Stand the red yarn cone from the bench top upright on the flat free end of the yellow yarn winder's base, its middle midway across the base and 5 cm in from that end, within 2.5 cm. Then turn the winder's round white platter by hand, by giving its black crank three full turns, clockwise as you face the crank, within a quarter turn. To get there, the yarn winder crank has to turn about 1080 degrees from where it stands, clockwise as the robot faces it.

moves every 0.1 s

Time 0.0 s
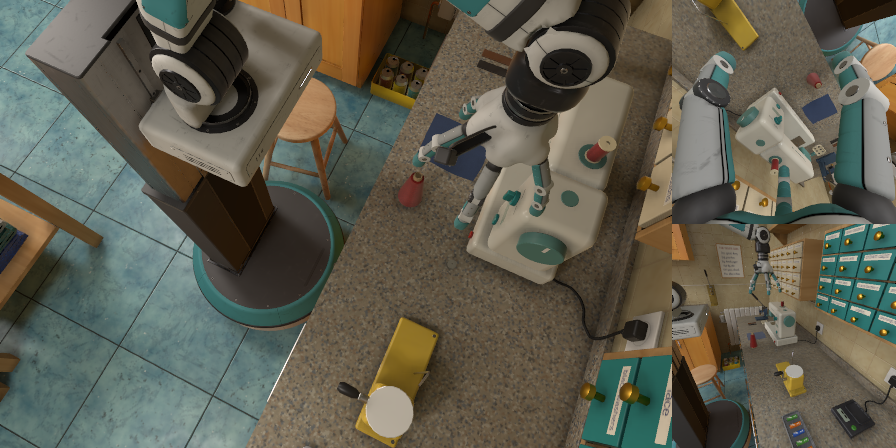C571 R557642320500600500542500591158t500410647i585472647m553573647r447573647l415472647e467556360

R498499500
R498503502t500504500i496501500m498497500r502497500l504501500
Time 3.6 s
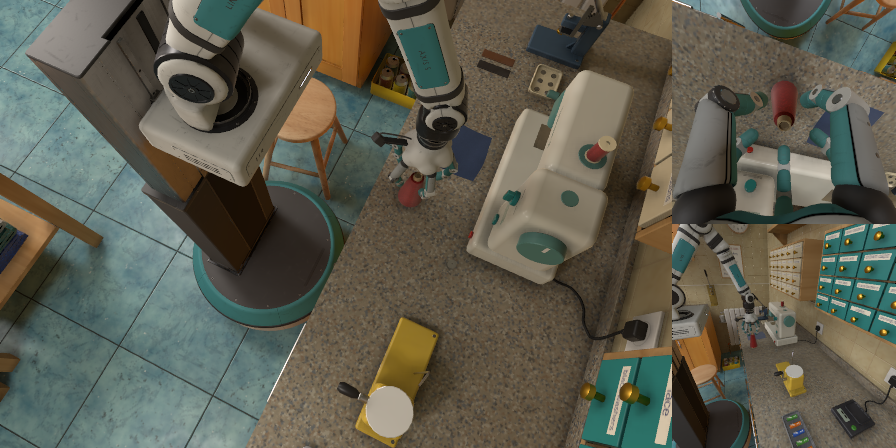C571 R550722356500600500588501548069t500457647i541487647m525534647r475534647l459487647e502570361

R500531498t500506500i494502500m496495500r504495500l506502500
R499527499t500506500i494502500m496495500r504495500l506502500
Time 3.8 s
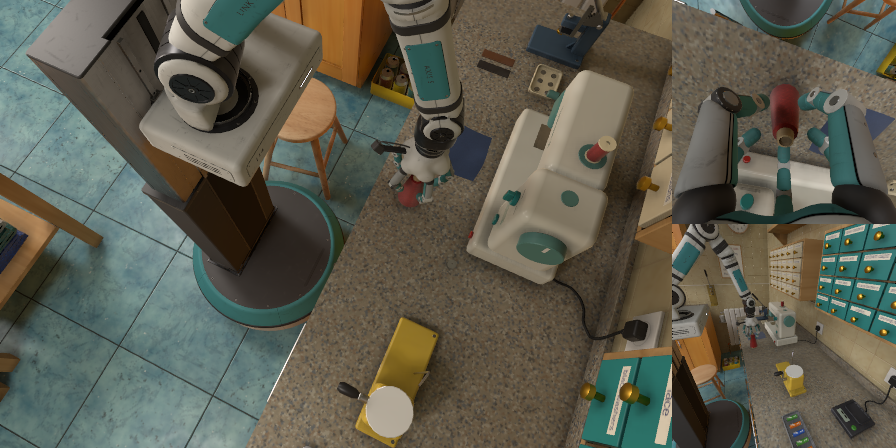C571 R550730356499600500588501548062t500461647i537488647m523531647r477531647l463488647e508574360

R498519500t500506500i494502500m496495500r504495500l506502500
R498512500t500506500i494502500m497495500r504495500l506502500
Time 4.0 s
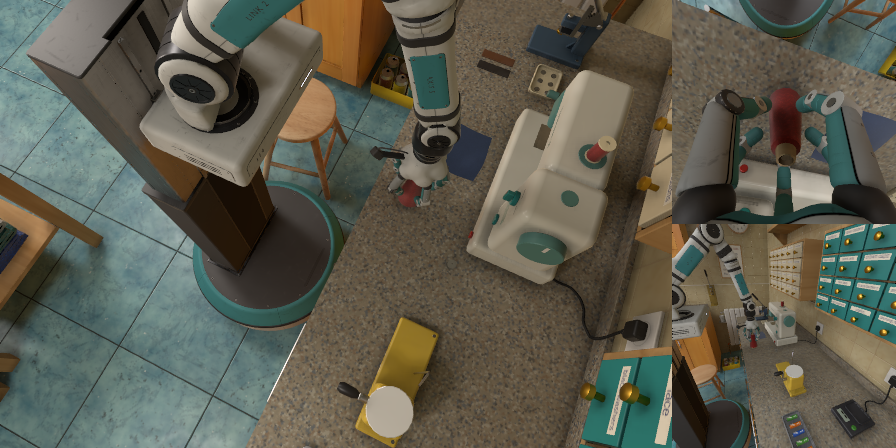C571 R550735356499600500588501548055t500464647i534489647m521529647r479529647l466489647e512578360

Rt500506500i494502500m497495500r504495500l506502500
Rt500506500i494502500m496495500r504495500l506502500
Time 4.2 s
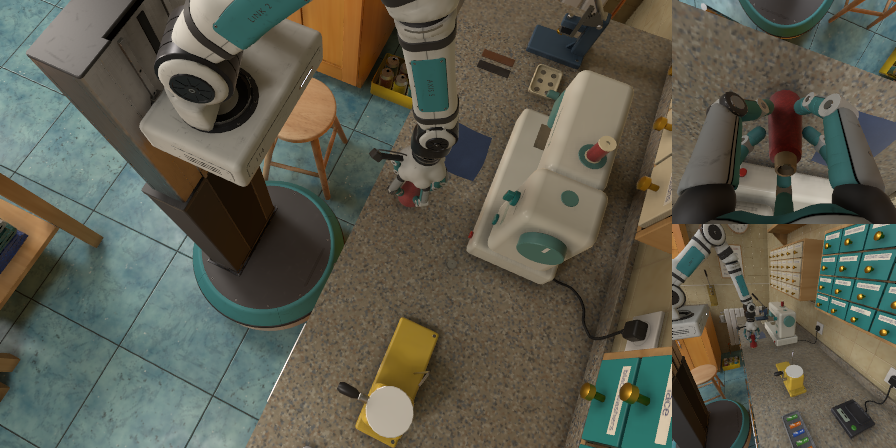C571 R550736356500600500588500548048t500468647i530490647m519526647r481526647l469490647e513579360

R499499499t500506500i494502500m496495500r503495500l506502500
Rt500506500i494502500m496495500r504495500l506502500
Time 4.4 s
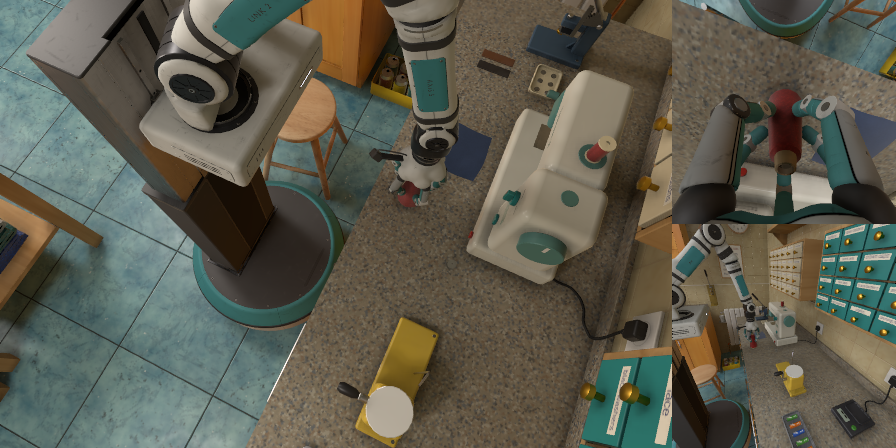C571 R550736356500600500588500548043t500471647i528491647m518524647r483524647l472491647e513579360

Rt500506500i494502500m499499500r504495500l506502500
Rt500501499i498500499m498498499r502498499l502500499
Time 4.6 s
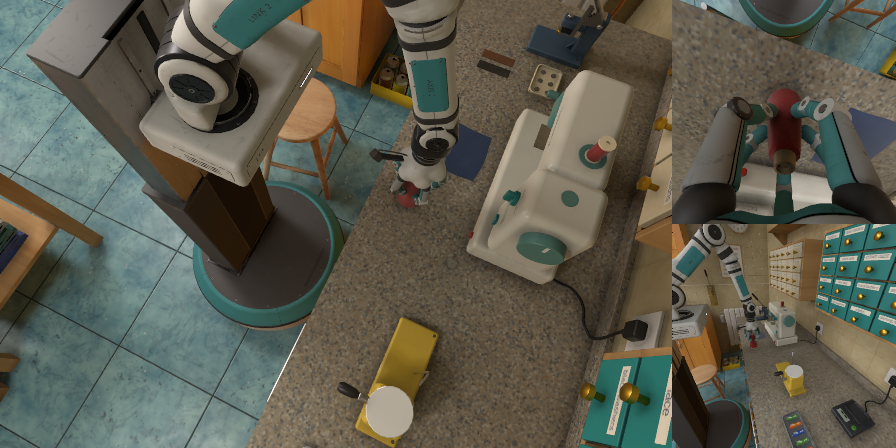C571 R550736356500600500588500548038t500474647i526492648m516522648r484522648l474492647e513579360

R498500500t500505497i491503496m494492496r506492496l508502496
Rt500510495i485505492m489486492r510487492l515505492
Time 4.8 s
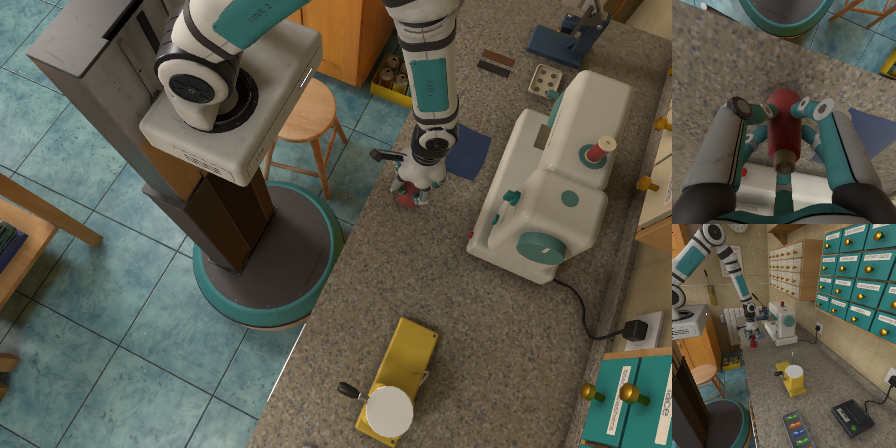C571 R550736356500600500588500548037t500474646i525492647m516521647r484521647l475492647e513579360

Rt500514493i480506489m487483489r513483489l519506489
Rt500513494m488484490l518507490
R499498499
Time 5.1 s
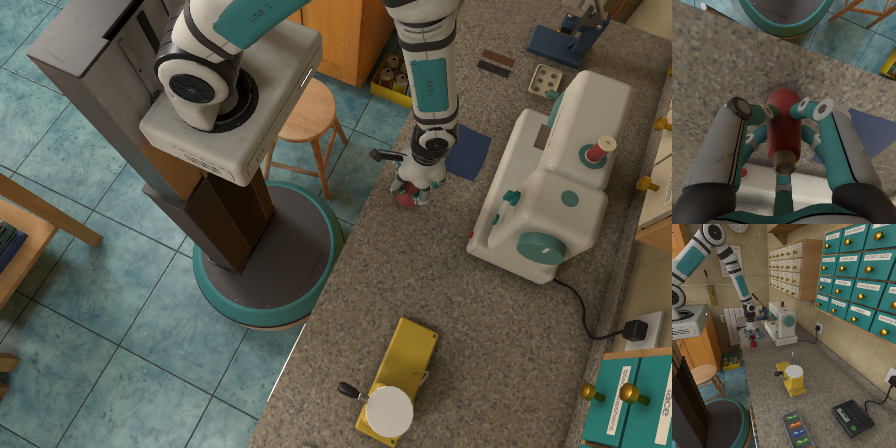C571 R550736356500600500588500548035t500475646i524492647m515521647r484520647l476492646e513579360

R499491499r512485490
R499482499
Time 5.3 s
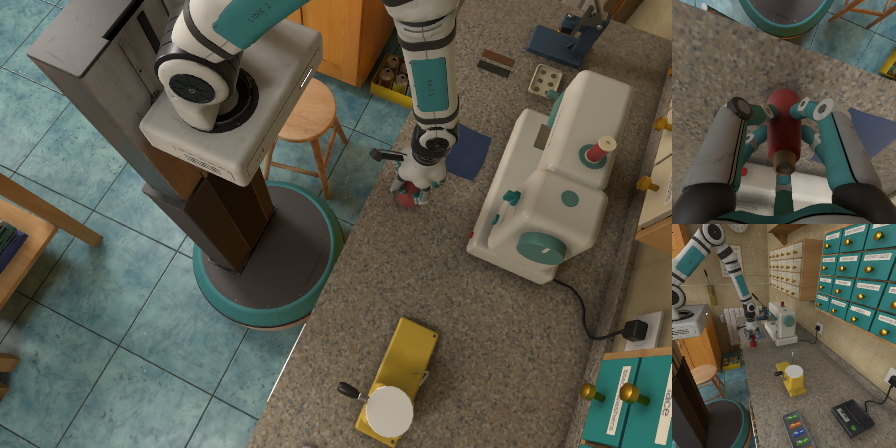C571 R550735356500600500588500548035t500475646i524492647m515521647r484520647l476492646e512578360

R498471495500502499500
R498463488500504500500
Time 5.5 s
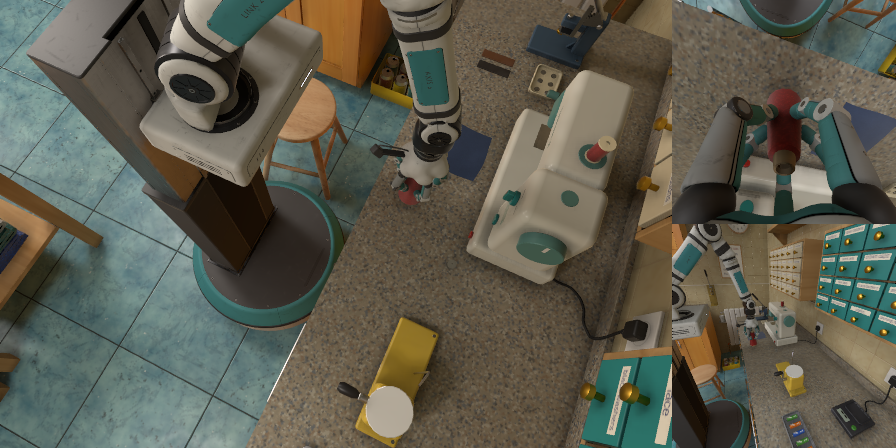C571 R550729355500600500588500547035t500475646i524492647m515521647r484520647l476492646e507574360

R497466474500507500500
R497474460500511500500
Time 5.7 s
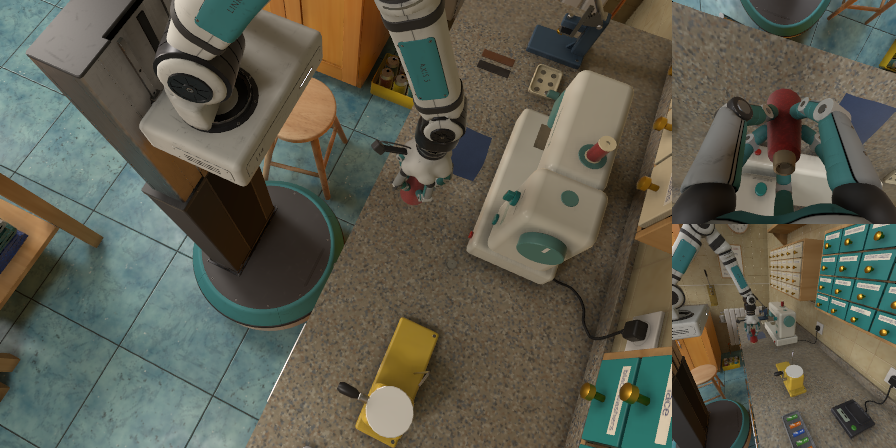C571 R550723352500600500590500544035t500475646i524492647m515521647r484520647l476492646e501569358

R497486451500514500500
R497496448500514500500
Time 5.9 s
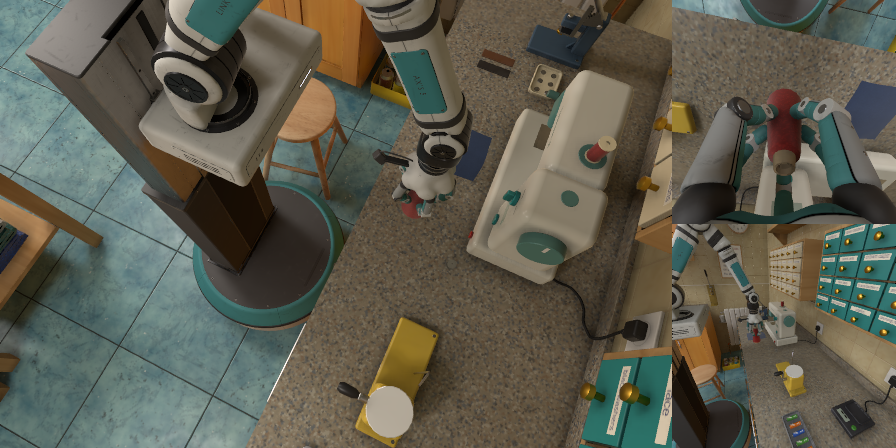C571 R549718339500600500595500533035t500475646i524492647m515521647r484520647l476492646e498568353

R496500447500514500500
R496500447500514500500
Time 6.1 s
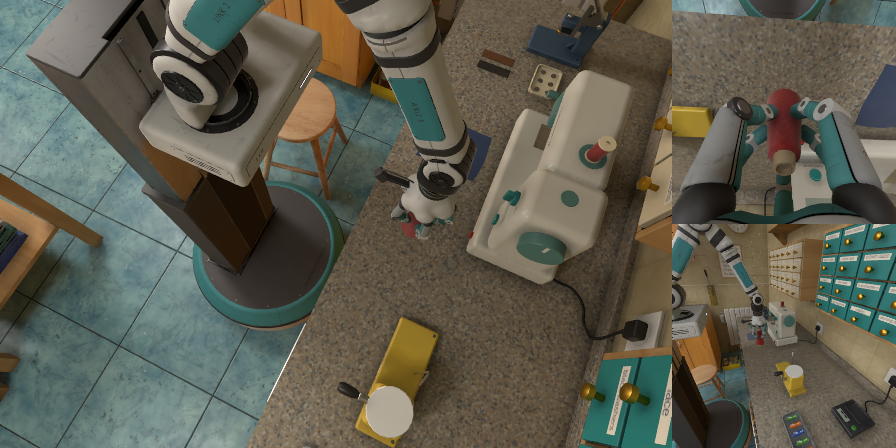C571 R549718327500600501598499522035t500475646i524492647m515521647r484520647l476492646e498569348

R496500447499513500500
R496500447499512500500
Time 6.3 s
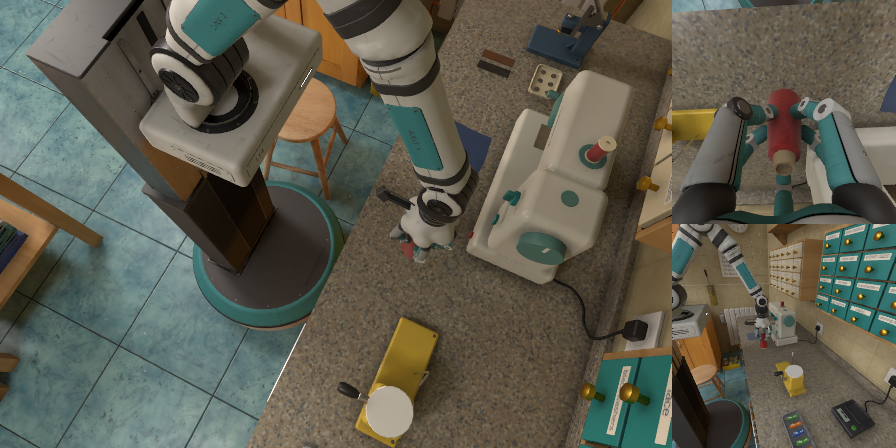C571 R549718319500600501599500514035t500475646i524492647m515521647r484520647l476492646e498571342

R496500447499512500500
R496500447499511500500
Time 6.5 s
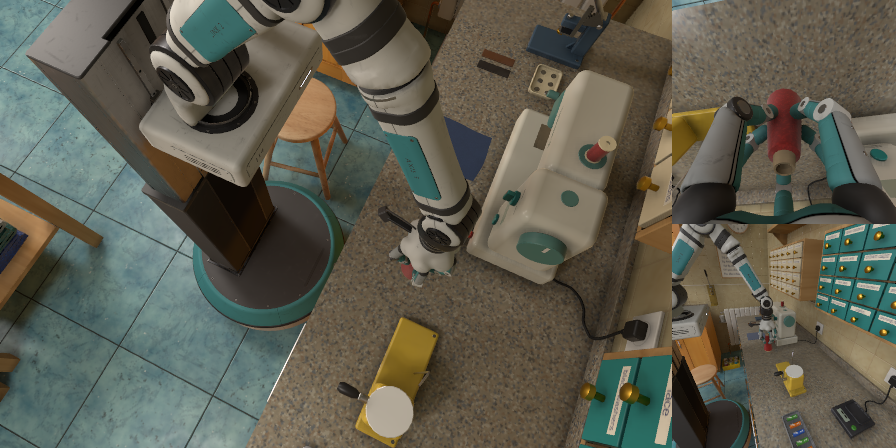C571 R548718304500600500600500503035t500475646i524492647m515521647r484520647l476492646e498573336

R496500447500510500500
R496500447500510500500
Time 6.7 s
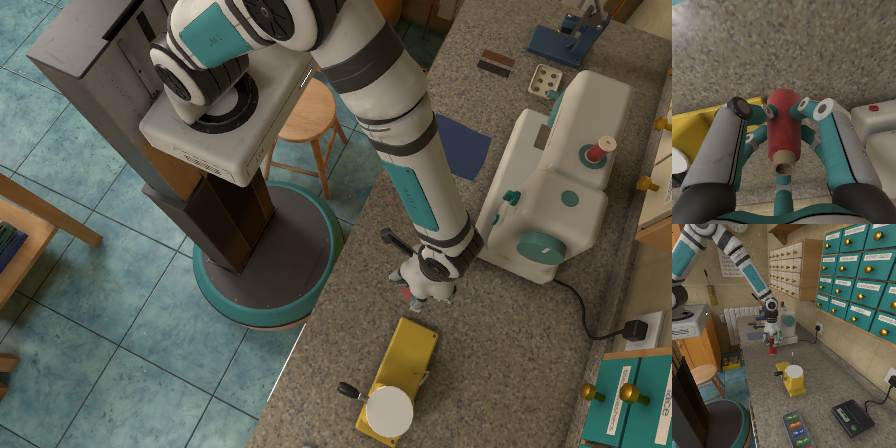C571 R548718292500600501600500495035t500475646i524492647m515521647r484520647l476492646e498576331

R496501449499510500500
R497502452499509500500
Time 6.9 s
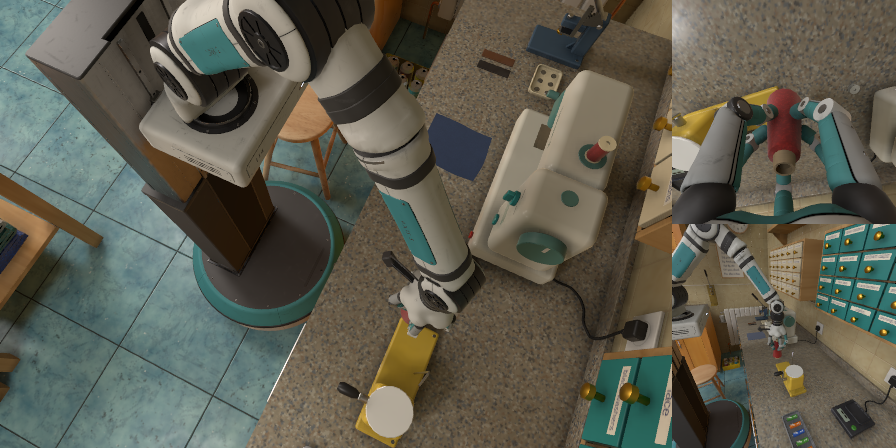C571 R547719280500600501599500487035t500475646i524492647m515521647r484520647l476492646e497579325

R497508461499506500500
R497514472499504500500
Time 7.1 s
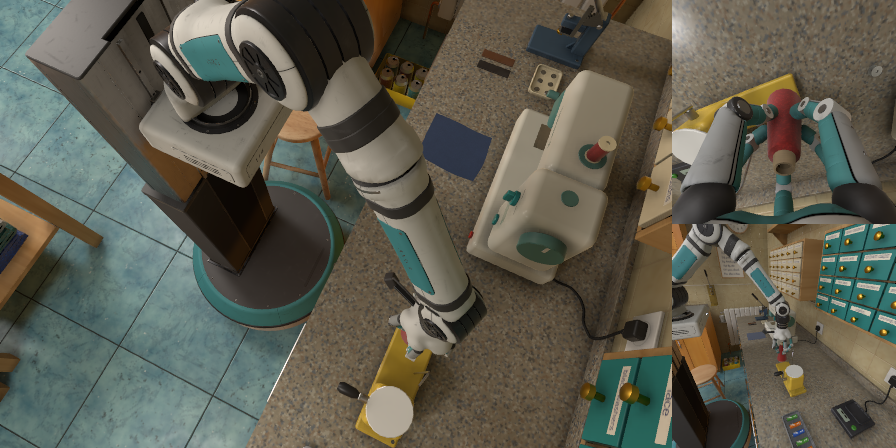C571 R547720273500600501598500483035t500475646i524492647m515521647r484520647l476492646e498583320

R498515486
R499513495499501500500
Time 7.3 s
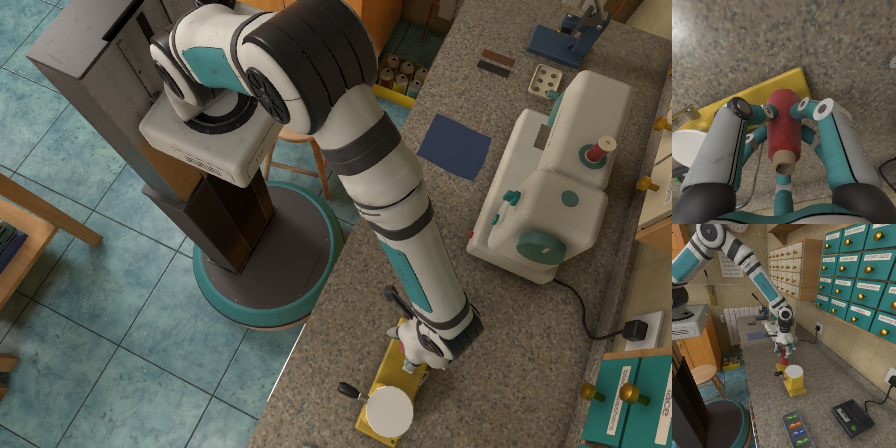C571 R546724267500600501598500480035t500475646i524492647m515521647r484520647l476492646e499586317

hold
R499501501
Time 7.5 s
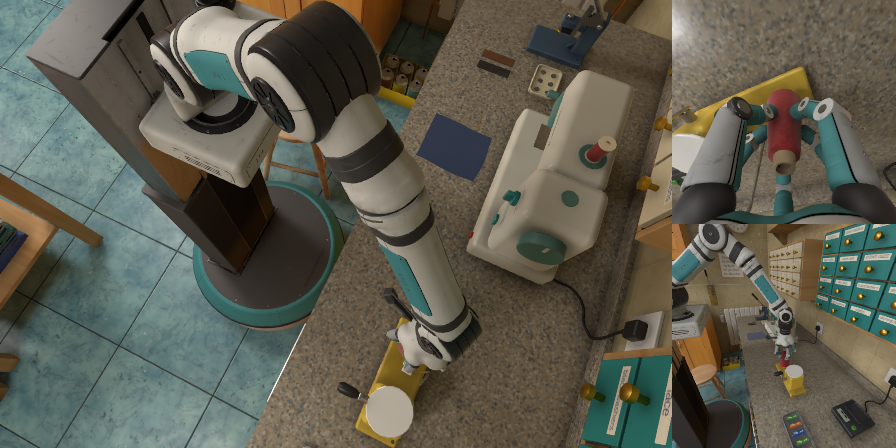C571 R546726267500600500598500480035t500475646i524492647m515521647r484520647l476492646e500587316

hold
hold
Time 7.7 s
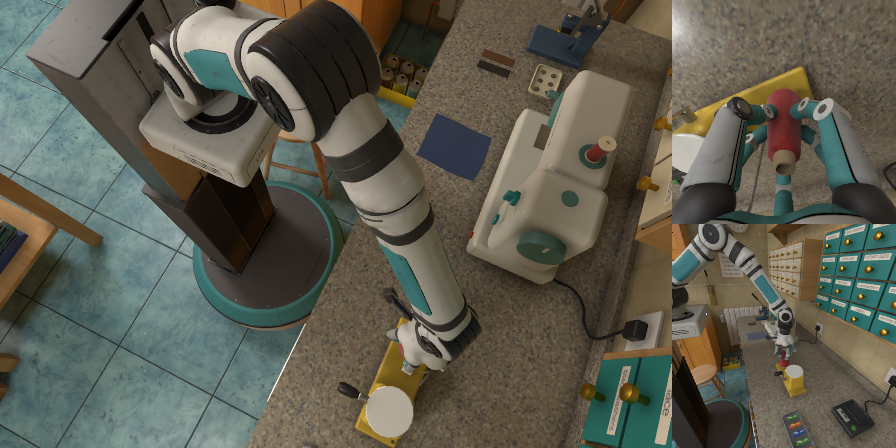C571 R546726267500600500598500480035t500475646i524492647m515521647r484520647l476492646e500587316

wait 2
R500499501
R500499502
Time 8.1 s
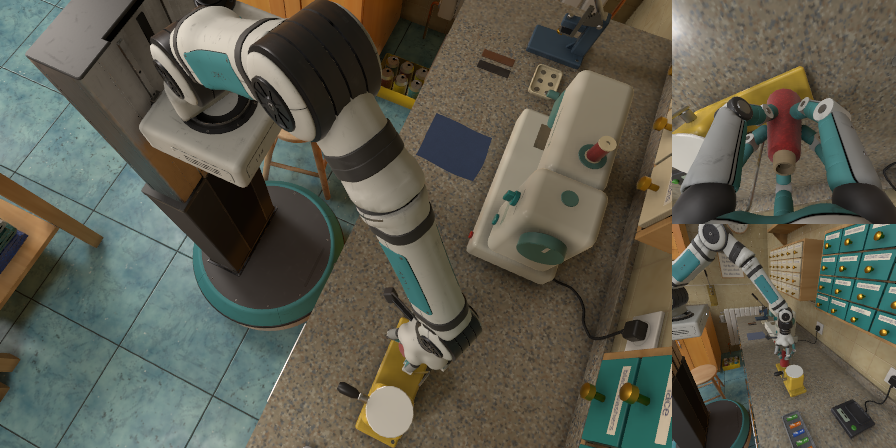C571 R547726267500600500598500480035t500475646i524492647m515521647r484520647l476492646e500587316

hold
hold
hold
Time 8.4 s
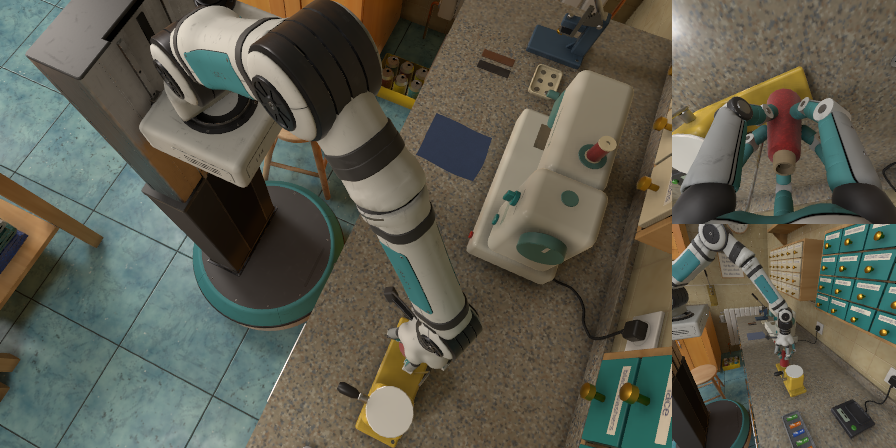C571 R547726267500600500598500480035t500475646i524492647m515521647r484520647l476492646e500587316

R499503500
R499508500
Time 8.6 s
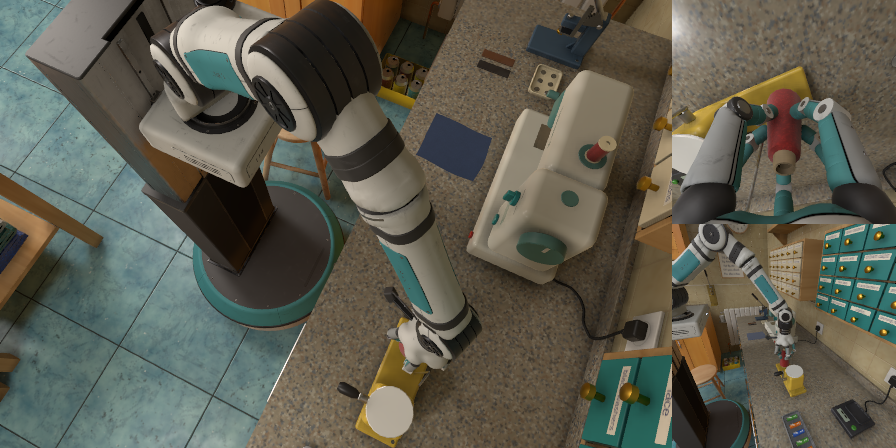C571 R547727267500600500598500480035t500475646i524492647m515521647r484520647l476492646e500588316

R499510500
R499508500i482507490m489484491l517507491
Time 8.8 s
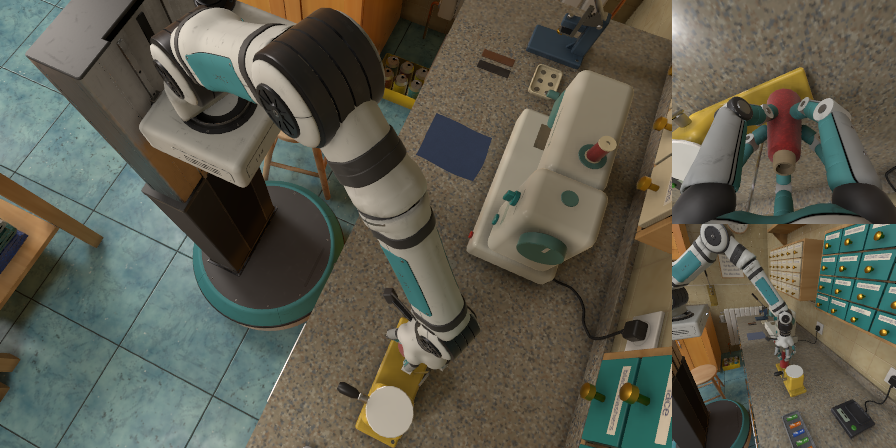C571 R547729267500600500598500480035t500475646i524492647m515521647r484520647l476492646e501589315

R499505501
R499502501
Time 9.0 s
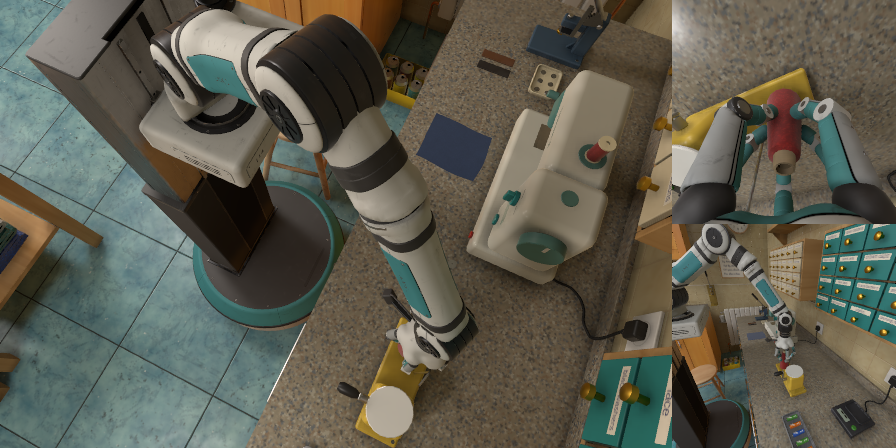C571 R547731267500600500598500480035t500475646i524492647m515521647r484520647l476492646e501590315

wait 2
Rt500506497i491503496m494492496r507492496l509504496
Rt500499500i499500500m500499500r500499500l501500500
Ri501500500m500501500r500501500l499500500
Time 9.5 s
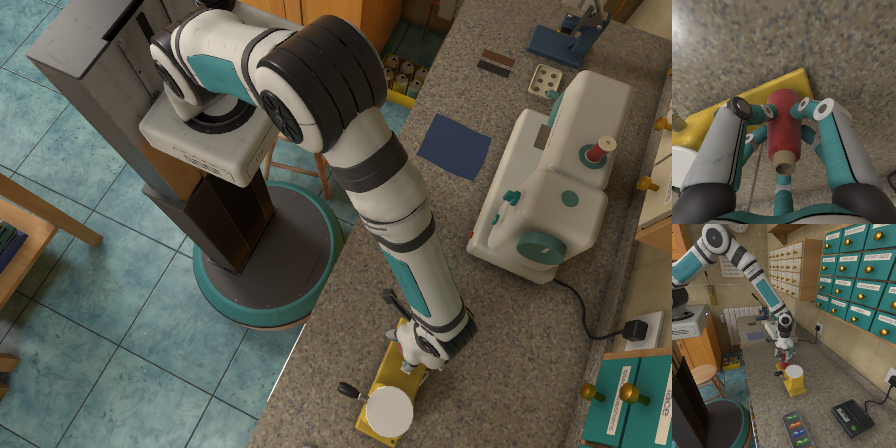C571 R547731267500600500598500480037t500474646i525492647m516522647r484521647l475492647e501590315

Rr500501500
Rt500499500i501500500m500501500r500501500l499500500
Rm501501500
Rt500495499i505498499m503504499r497504499l495498499
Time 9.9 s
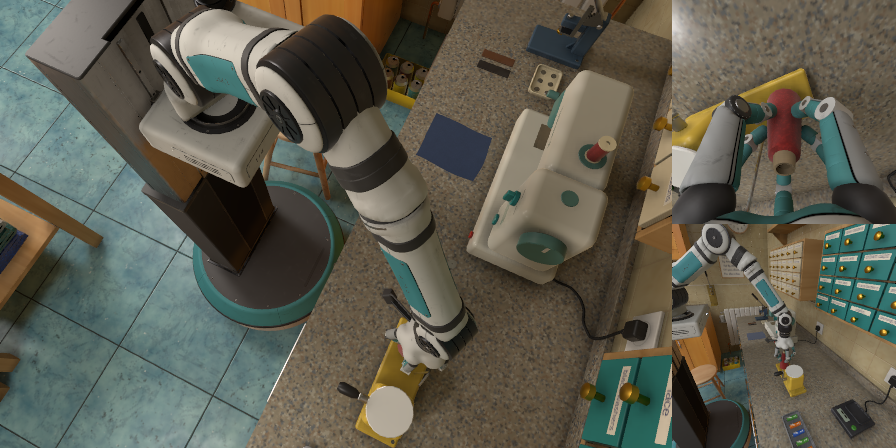C571 R547731267500600500598500480040t500473646i526492647m517523647r483523647l474492647e501590315

Rt500491500i509497499m506507499r495508499l491497499
Rt500489500i511496500m506509500r493510499l489496500
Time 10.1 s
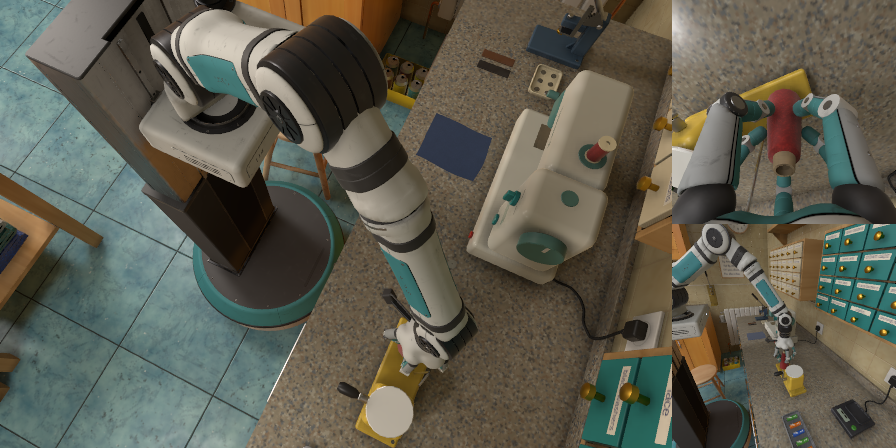C571 R547731267500600500598500480050t500467646i531490646m520527646r480527646l469490646e501590315

Rr495507500
Rm502504500
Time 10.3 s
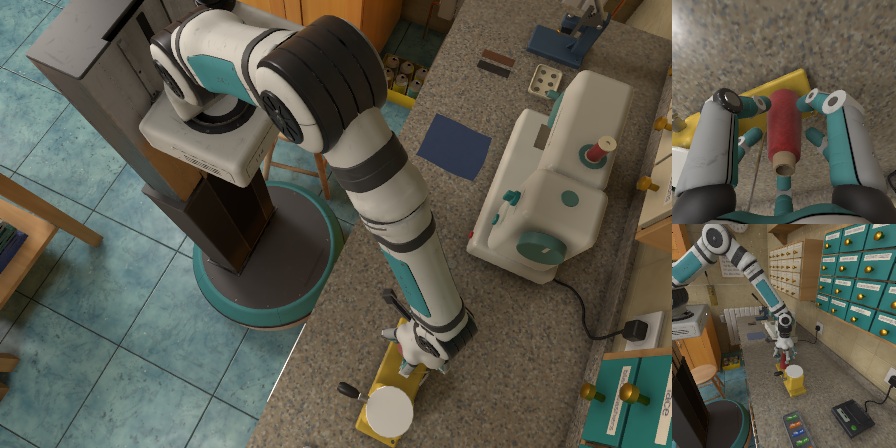C571 R547731267500600500598500480061t500462646i536488647m522531647r477531646l464488647e501590315

Rm501501500
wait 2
R499496500
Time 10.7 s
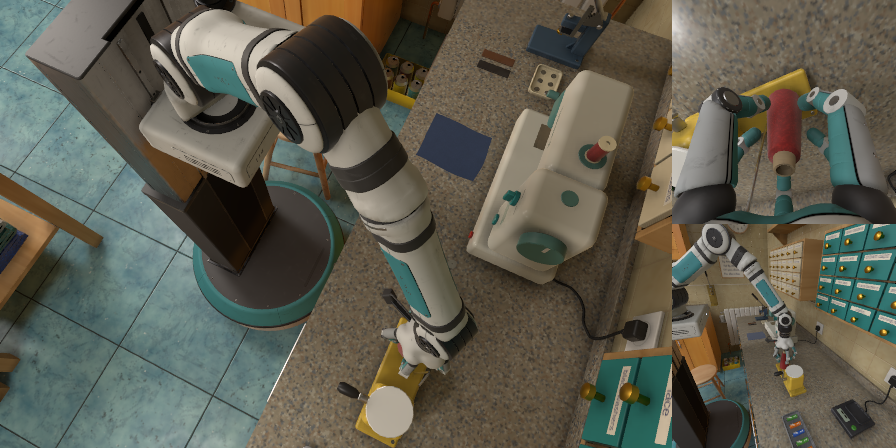C571 R547731267500600500598500480062t500461646i537488647m523532647r477532647l463488647e501590315

R499489500
R499479500
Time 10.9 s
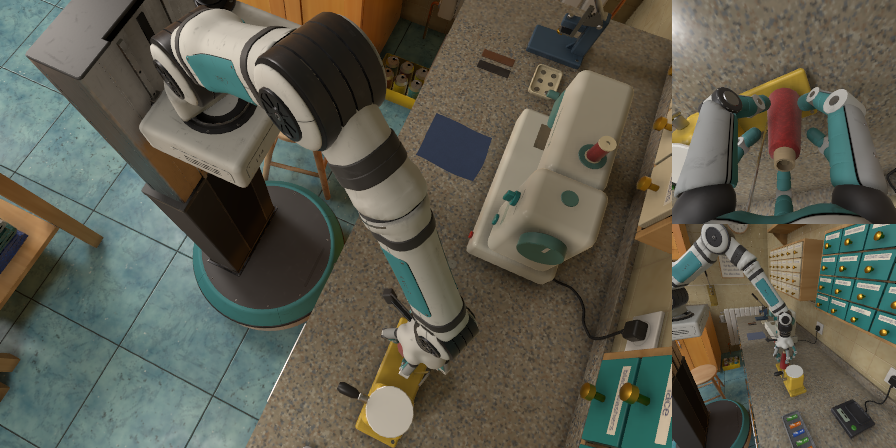C571 R547729267500600500598500480062t500461646i538488647m523532647r477532647l463488647e501589315

R499469501
R497462502498500498500
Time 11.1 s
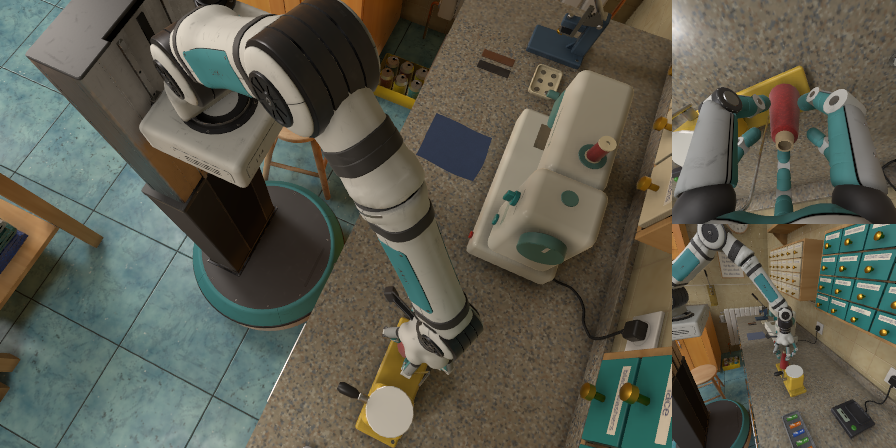C571 R546723267500600500598500480062t500461646i538488647m523532647r477532647l463488647e498585318

R493459502495499495500
R487464502491499492500
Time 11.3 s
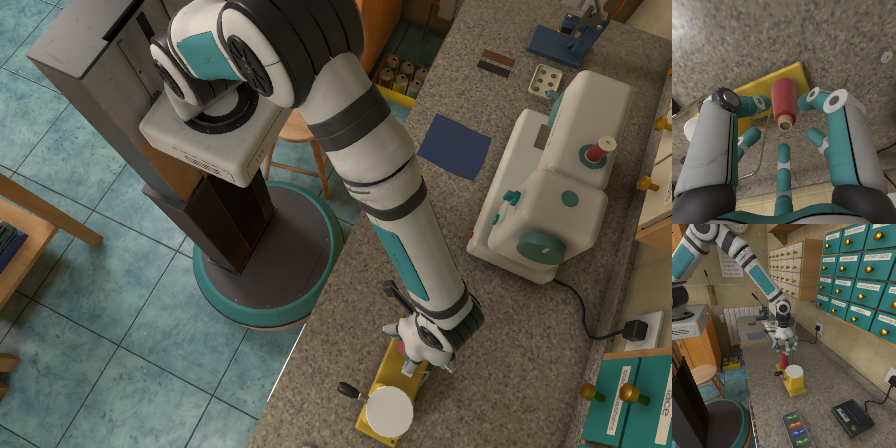C571 R546716267503600497598497480062t500461646i538488647m523532647r477532647l463488647e494578322

R481476504489498490500
R475487505487498490500
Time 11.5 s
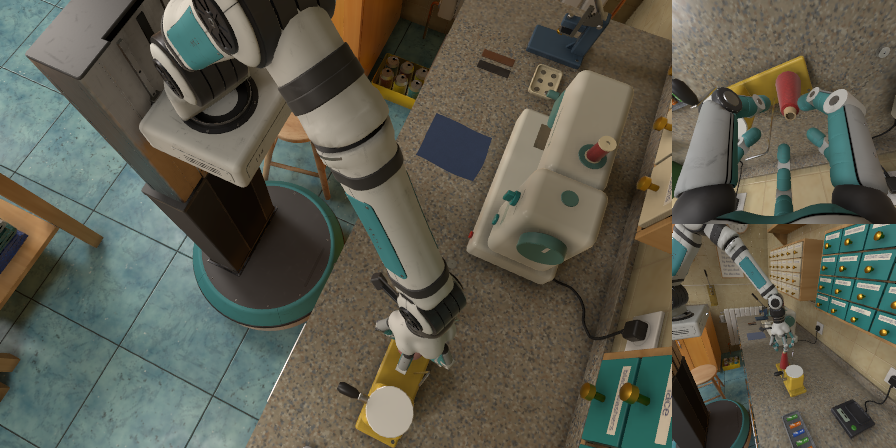C571 R542708268512599487597486483062t500461646i538488647m523532647r477532647l463488647e488572327

R468494505486498491500
R464500503486498491500
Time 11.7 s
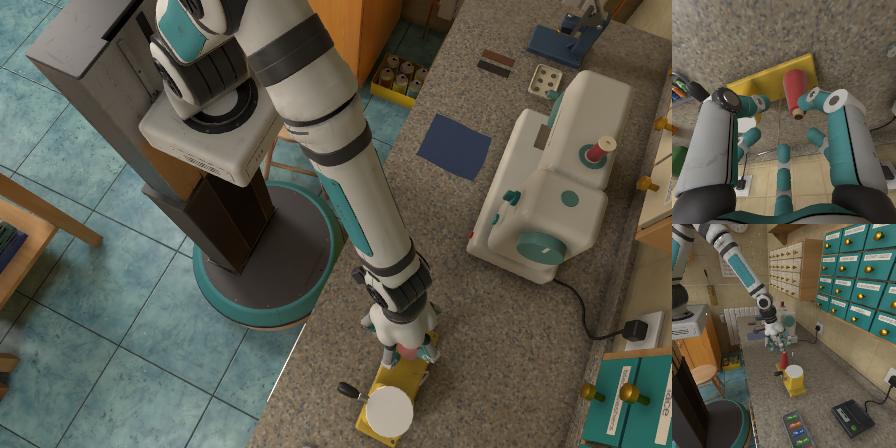C571 R535707269519595477596477486062t500461646i538488647m523532647r477532647l463488647e482567331

R462505500485498492500
R466508497487500494500
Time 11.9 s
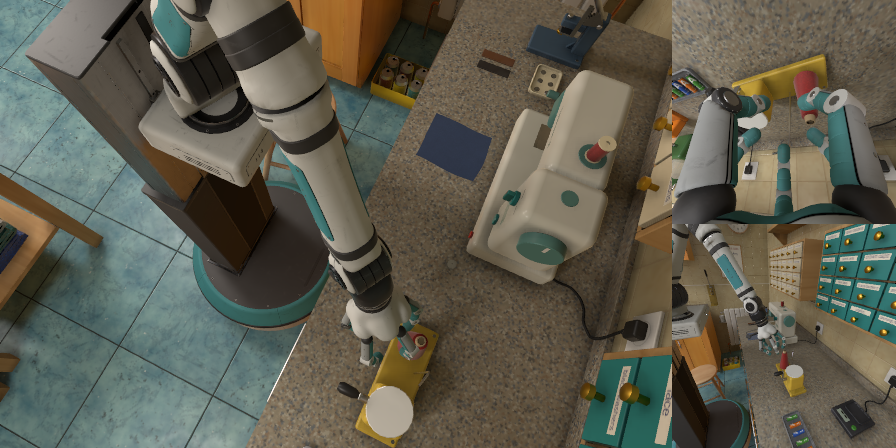C571 R527708268525591467595470491062t500461646i538488647m523532647r477532647l463488647e478565333

R475508497492500493500
R480507496496500492500
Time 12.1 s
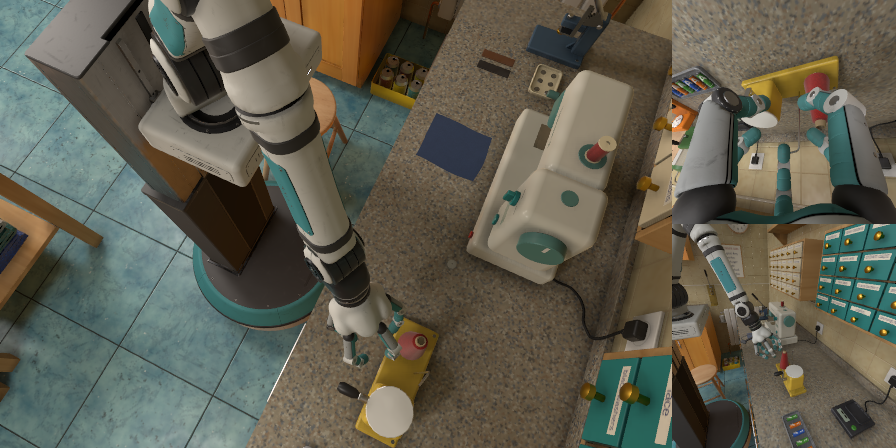C571 R523709268528588462594466492062t500461646i538488647m523532647r477532647l463488647e476565331

R481507496497501492500
R483507495500502491500
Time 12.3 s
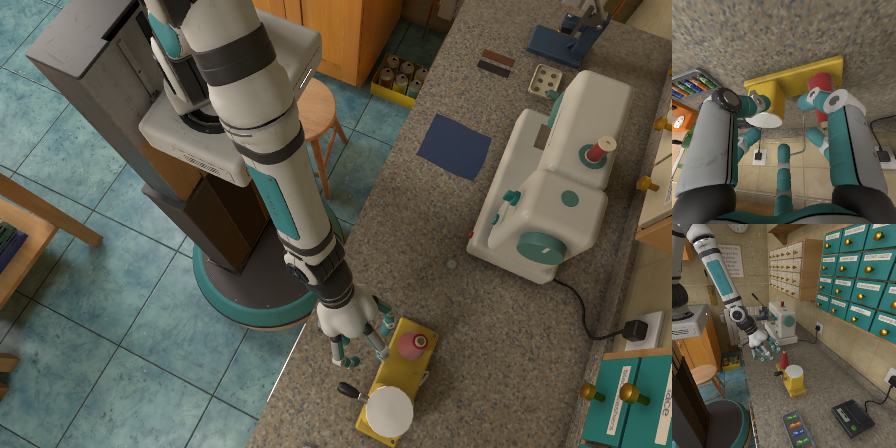C571 R519711267534585460591460493062t500461646i538488647m523532647r477532647l463488647e475566329

R484507495503502489500
R484508494506502487500
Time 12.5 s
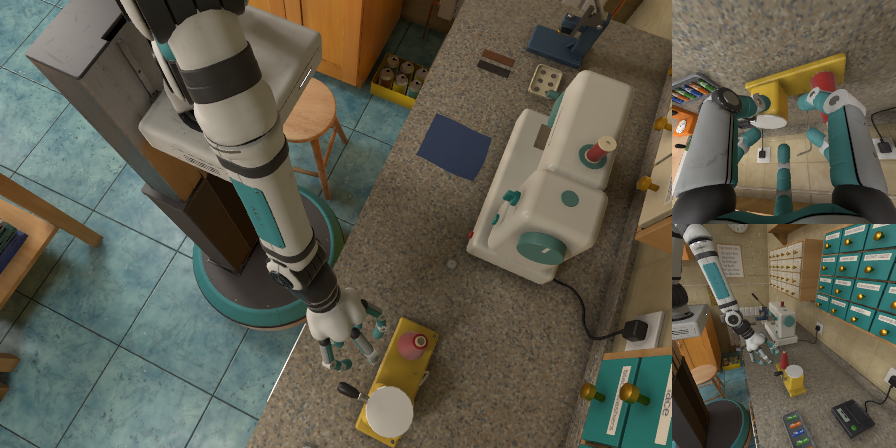C571 R515713265541582460587452490062t500461646i538488647m523532647r477532647l463488647e472567325

R484509494509503487500
R483510493511503487500
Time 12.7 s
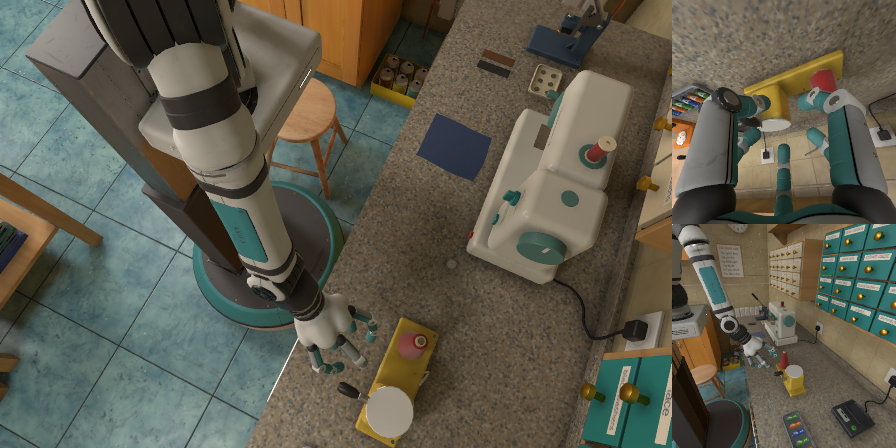C571 R512715264549580465581444485062t500461646i538488647m523532647r477532647l463488647e469570320

R481511492510502488500
R480512491509503489500
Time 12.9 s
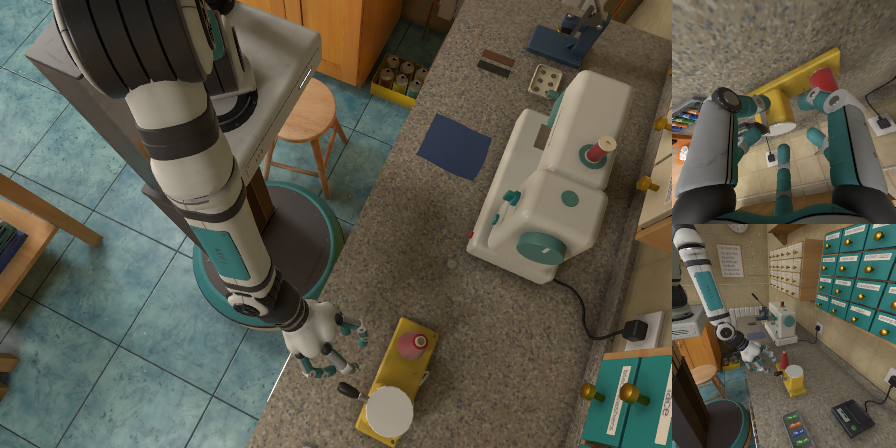C571 R508717262556578470575438479062t500461646i538488647m523532647r477532647l463488647e465573314

R479513492507504491500
R481512493504504494500
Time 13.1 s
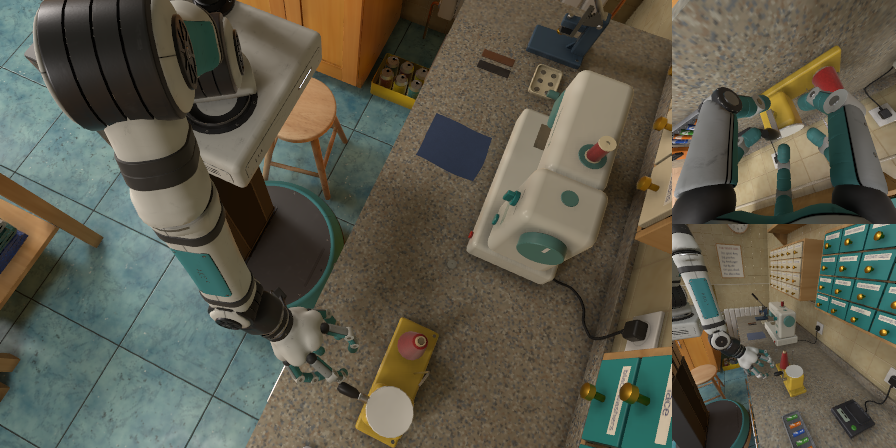C571 R504720260560575473570434472062t500461646i538488647m523532647r477532647l463488647e461577308

R486509494501503497500
R492505497500502500500
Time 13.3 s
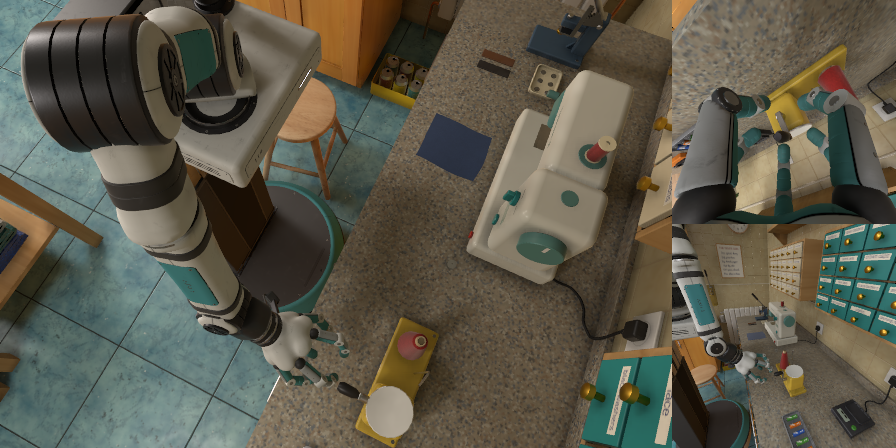C571 R501722259561574473568433470062t500461646i538488647m523532647r477532647l463488647e459579305

R497502499
R499500500500501500500
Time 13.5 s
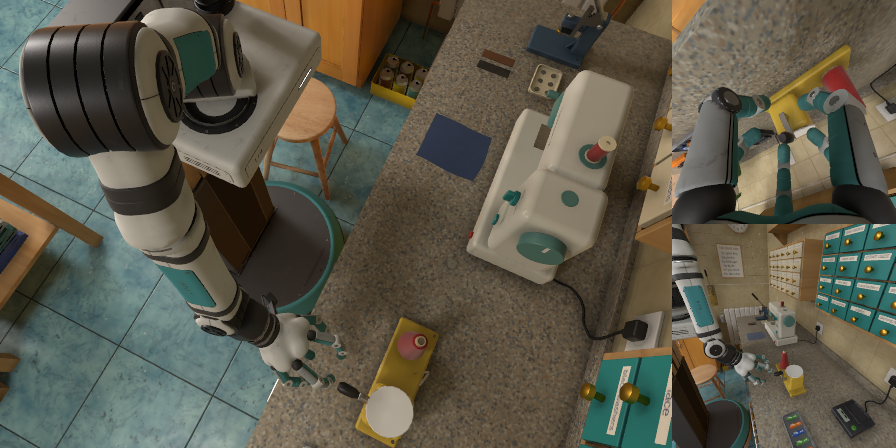C571 R500723258561574472568433469062t500461646i538488647m523532647r477532647l463488647e459579305

hold
hold
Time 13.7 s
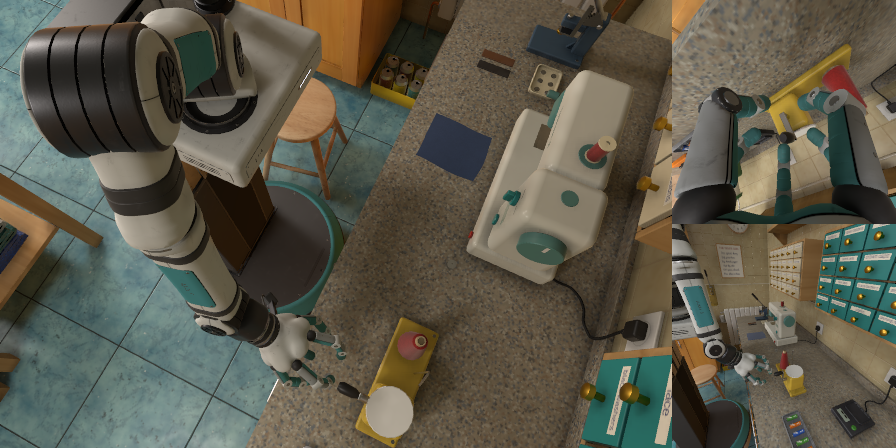C571 R500723258561574472567433469062t500461646i538488647m523532647r477532647l463488647e459579305

Rt500502501i499501501m500500501r501499501l501501501
Rt500517502i496502503m499498503r506494501l504503503
Rt500538499i493505506m495494507r504498507l507506506
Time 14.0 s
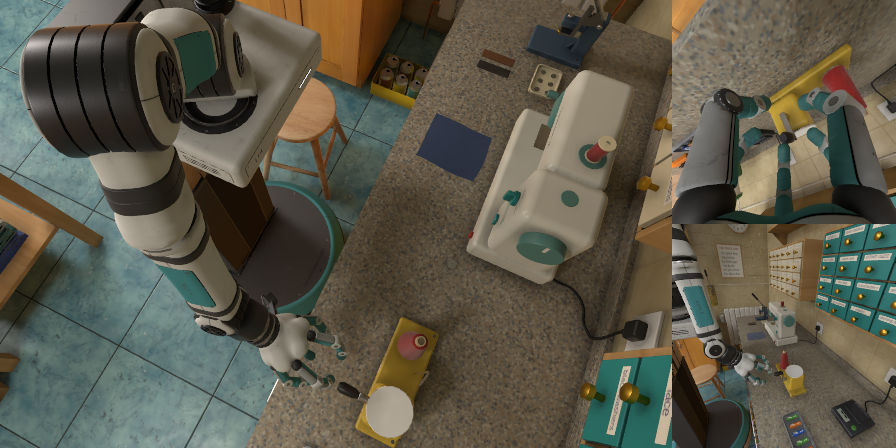C571 R500723258561574472567433469059t500464647i537488648m523532648r478531647l463488648e459579305

Rt500554488i489507507m492490508r508493507l510509507
Rt500550481i490507505m492490505r507494506l509508505
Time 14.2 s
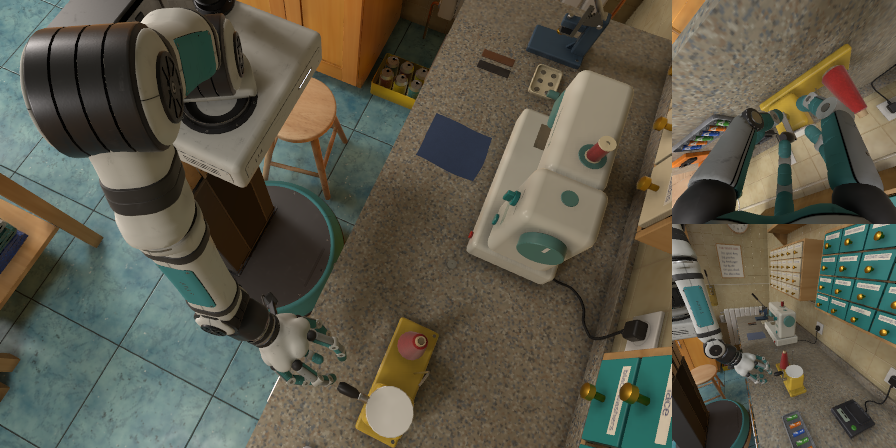C571 R500723258561574472567433469043t500485649i535490651m522530652r480530651l465491651e459579305

Rt500529485
Rl505503500
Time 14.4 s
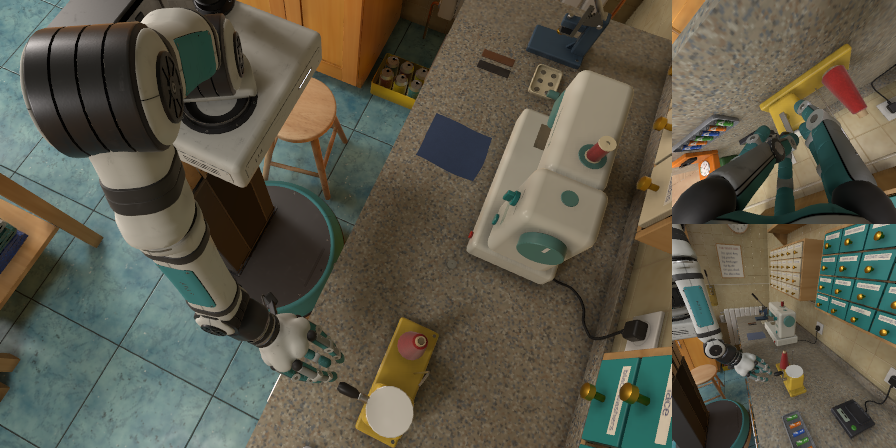C571 R500723258561574472567433469036t500521634i528495655m516523655r485526655l471497655e459579305

Rt500505496i497501499r503496500l503501499
Rt500497502i490502491m497496494r504494493l510502491
